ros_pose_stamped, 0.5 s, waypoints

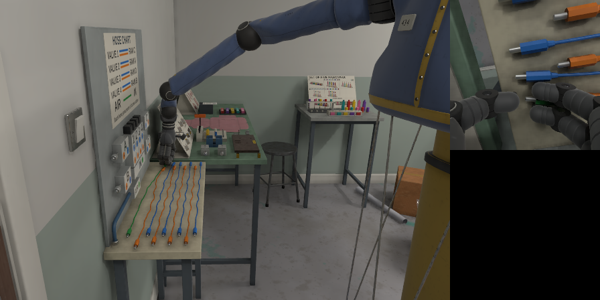R 764 -829 4, 4 -2 -100, 42 91 0, 13, tips 0 -18 159, 15 17 160, -15 17 160. Base. Camera 870 772 606, -22 -92 -32, -97 23 1
pose: {position: {x: 0.7644, y: -0.8286, z: 0.0043}, orientation: {x: 0.214, y: 0.977, z: -0.006, w: 0.023}}
gripper: {position: 0.0127}
thumb: {thumb_x: 0.0000, thumb_y: -0.0182, thumb_z: 0.1588}
index: {index_x: 0.0152, index_y: 0.0171, index_z: 0.1602}
middle: {middle_x: -0.0152, middle_y: 0.0169, middle_z: 0.1600}
base: {forward: 0.0000, left: 0.0000, turn_left: 0.000}

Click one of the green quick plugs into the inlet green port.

pose: {position: {x: 0.7638, y: -0.8288, z: 0.0069}, orientation: {x: 0.214, y: 0.977, z: -0.006, w: 0.022}}
gripper: {position: 0.0129}
thumb: {thumb_x: 0.0000, thumb_y: -0.0182, thumb_z: 0.1589}
index: {index_x: 0.0152, index_y: 0.0170, index_z: 0.1605}
middle: {middle_x: -0.0152, middle_y: 0.0172, middle_z: 0.1605}
